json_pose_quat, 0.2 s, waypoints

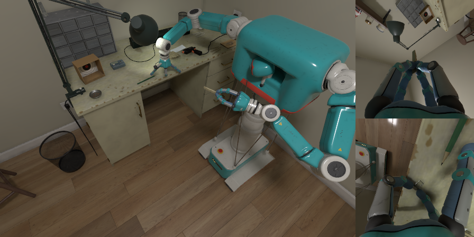R 350 -533 749, -2 0 -100, -45 -89 1, 13, tips 0 -13 111, 96 0 108, 0 14 111, -96 0 108. L 401 -14 994, 48 -87 7, -4 -10 -99, 4, tips 0 8 123, 5 0 122, 0 -9 123, -5 0 123. Camera 881 372 1540, -37 -52 -77, -82 57 1
{"right": {"position": [0.350, -0.533, 0.749], "rotation": [0.002, 0.972, -0.233, -0.011], "gripper": 0.013, "thumb": [0.000, -0.013, 0.111], "index": [0.096, 0.000, 0.108], "middle": [0.000, 0.014, 0.111], "ring": [-0.096, 0.000, 0.108]}, "left": {"position": [0.401, -0.014, 0.994], "rotation": [0.155, -0.196, 0.653, -0.715], "gripper": 0.004, "thumb": [0.000, 0.008, 0.123], "index": [0.005, 0.000, 0.122], "middle": [0.000, -0.009, 0.123], "ring": [-0.005, 0.000, 0.123]}}

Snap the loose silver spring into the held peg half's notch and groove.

{"right": {"gripper": 0.005, "thumb": [0.000, -0.009, 0.111], "middle": [0.000, 0.009, 0.111]}, "left": {"gripper": 0.000, "thumb": [-0.001, -0.015, 0.106], "index": [-0.025, -0.005, 0.095], "middle": [-0.003, 0.028, 0.089], "ring": [0.030, -0.004, 0.089]}}
